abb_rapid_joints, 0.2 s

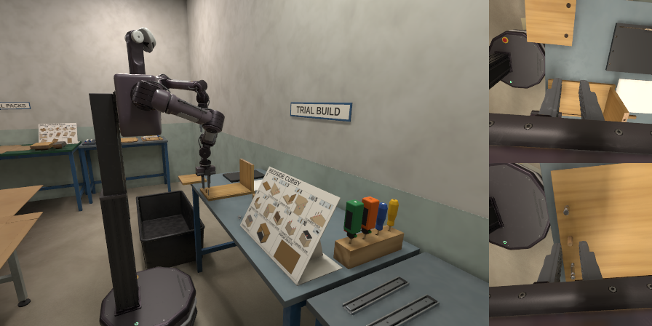R joints 69 3 -110 79 -65 -17 77, 376 41 60, 0 0 -100, 100 0 0, 22. L joints 127 58 -122 111 -83 17 49, 444 293 363, -1 0 -100, 100 0 -1, 22. Torso joints 876. Base. Camera -2 -1345 556, 40 88 -24, 91 -41 0
T_ROB_R: MoveAbsJ [68.9,2.8,-110.4,79.1,-65.1,-16.7,76.7], vmax, fine, tool0;
T_ROB_R: g_MoveTo 21.9;
T_ROB_L: MoveAbsJ [126.8,57.7,-122.4,111.2,-83.3,17.3,48.9], vmax, fine, tool0;
T_ROB_L: g_MoveTo 22.3;
Set_torso [876.4];
Set_base [0.0,0.0,0.0];

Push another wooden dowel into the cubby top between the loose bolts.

T_ROB_R: MoveAbsJ [68.7,2.8,-110.7,79.1,-64.5,-17.3,76.6], vmax, fine, tool0;
T_ROB_R: g_MoveTo 0.0;
Set_base [0.0,0.1,0.0];
